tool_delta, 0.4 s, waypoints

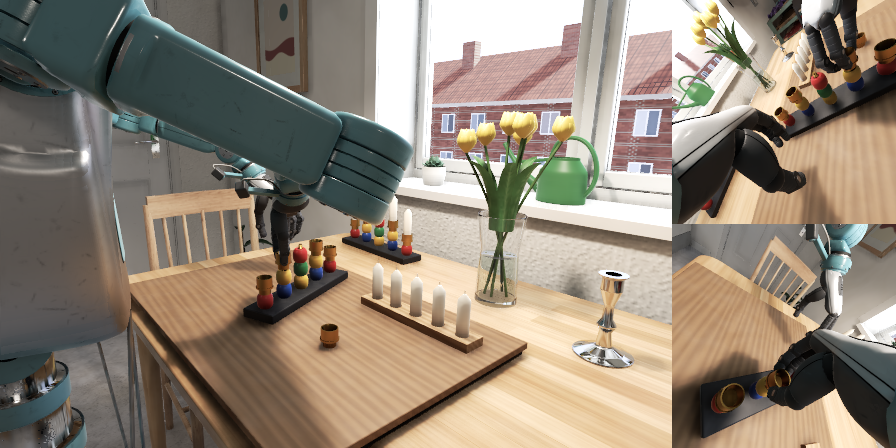R -103 247 802, 0 100 -1, -19 0 98, 22, tips 15 27 124, 24 64 125, 6 65 125. L -139 250 991, 0 100 0, -98 0 21, 52, tips 15 -13 124, 24 -80 126, 6 -80 125. Base. Camera 374, 0 23 97, 100 0 0

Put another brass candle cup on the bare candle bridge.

R500500501500500592485t501507499i499497499m500495499 L500500500t500500500i500499499m500500500 B500500500
